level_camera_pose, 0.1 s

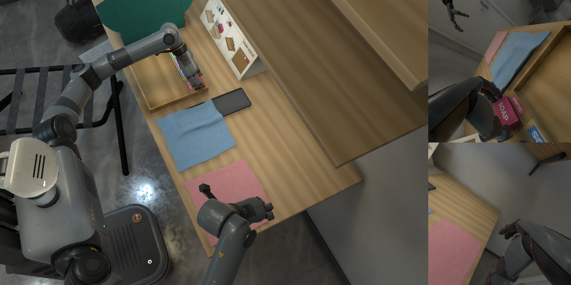R 110 944 222, 0 100 0, 93 0 37, 96, tips 17 -13 122, 29 106 123, 6 107 125, -18 107 121. L -60 1143 846, 32 94 14, -43 1 90, 59, tips 16 -8 123, 27 -84 125, 6 -84 124, -14 -43 56. Base. Camera 1207, 2 90 43, 100 -2 0
R528736306500600500593500537096t500500500i500500500m500500500r500500500 L485786461532594514457501590059t500500500i500500500m500500500r500500500 B500500500

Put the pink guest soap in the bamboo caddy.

R528736305 L485785461526596511457501590044t500487499i499507500m500507499r500501500
